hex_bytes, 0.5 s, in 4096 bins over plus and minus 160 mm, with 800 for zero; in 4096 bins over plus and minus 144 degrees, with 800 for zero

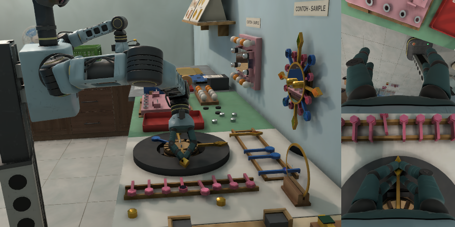R 23 438 983, 3 82 -57, -100 0 -5, 0, tips 19 -5 131, 19 8 130, -19 10 131, -19 -10 131. L -244 261 1649, 0 100 0, 34 0 -94, 112, tips 19 66 131, 19 -66 131, -19 -66 131, -19 66 131. Base. Camera 488, -1 29 96, 100 4 0

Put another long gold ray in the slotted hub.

7FE7FF808800800800E1A80079681480085B81980087581880078E81C800800800800800800000800800800800800800800800800800800800800800800
